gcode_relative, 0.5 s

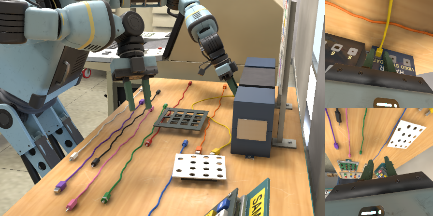R 447 -415 178, 29 -41 -86, 82 57 0, 32. L 641 196 45, 50 -7 -86, 2 100 -8, 26. Base. Camera 756 -1400 528, -23 92 -33, 97 25 0

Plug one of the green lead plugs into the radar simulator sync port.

T2 G91 G1 X-45.4 Y-0.9 Z52.8 A1.9 B-0.1 C1.1 S29.1
